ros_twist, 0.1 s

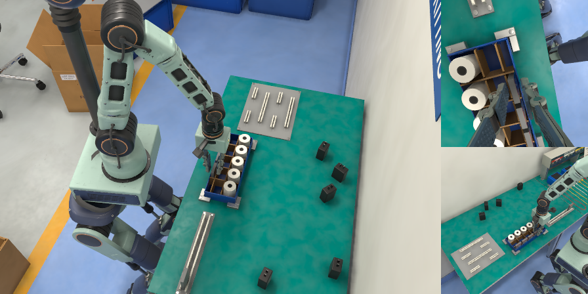R 293 66 870, 0 0 -100, -99 16 0, 24. Base. Camera 405 -733 2000, -7 61 -79, 99 11 0

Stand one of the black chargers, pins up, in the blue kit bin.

twist: {linear: {x: 0.042, y: -0.036, z: 0.135}, angular: {x: 0.00, y: 0.00, z: 0.00}}
gripper: {position: 0.024}
cmd_vel: {linear: {x: 0.000, y: 0.000}, angular: {z: 0.00}}
